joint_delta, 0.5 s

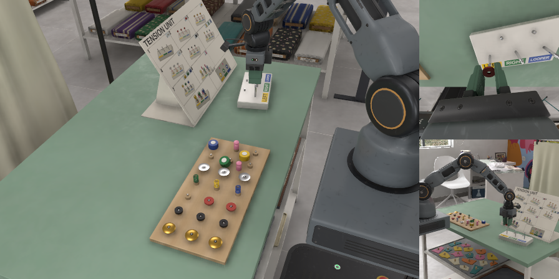R joints 40 48 86 0 47 -53, 458 -339 100, -1 0 -100, 21 -98 0, 23. Torso joints 496. Base. Camera 153 664 701, 33 -70 -63, -92 -40 -4

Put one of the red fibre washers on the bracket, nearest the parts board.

R503507503504486495494 B500500500
